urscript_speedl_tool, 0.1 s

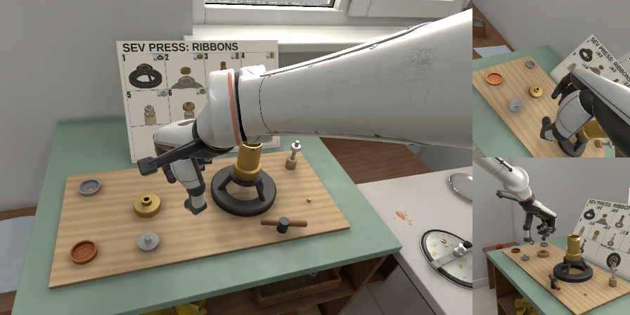R -63 443 397, 2 100 -1, -56 2 83, 35, tips 22 27 164, 22 105 166, 9 62 105, -14 57 94, -30 55 84. Camera 559, 7 65 75, 99 -10 0

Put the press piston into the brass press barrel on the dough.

speedl(in_tool([0.171, -0.003, 0.118, 0.01, -0.01, -0.70]), a=5)
rq_move(204)
set_thumb([0.011, 0.045, -0.089])
set_index([0.003, -0.035, -0.010])
set_middle([0.000, 0.000, 0.000])
set_ring([0.000, 0.000, 0.000])
set_little([0.000, 0.000, 0.000])
